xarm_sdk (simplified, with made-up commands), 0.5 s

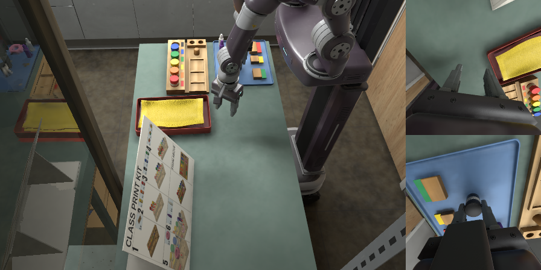R 266 -143 48, 1 0 -100, 100 -7 1, 37. L 379 222 170, -1 0 -100, 78 -63 -1, 50. Base. Camera 539 1010 1120, -6 -58 -81, -99 10 0
right.set_servo_cartesian([265.6, -143.5, 47.7, 179.5, 0.1, 86.3])
right.set_gripper_position(333)
left.set_servo_cartesian([378.7, 222.1, 170.3, -179.5, 0.3, 50.8])
left.set_gripper_position(456)
base.move(0.0, 0.0, 0.0)

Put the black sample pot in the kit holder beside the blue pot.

right.set_servo_cartesian([265.2, -144.0, 48.2, 179.7, 0.1, 86.3])
right.set_gripper_position(297)
left.set_servo_cartesian([378.9, 222.0, 170.3, -179.5, 0.3, 50.8])
base.move(0.1, 0.1, 0.0)
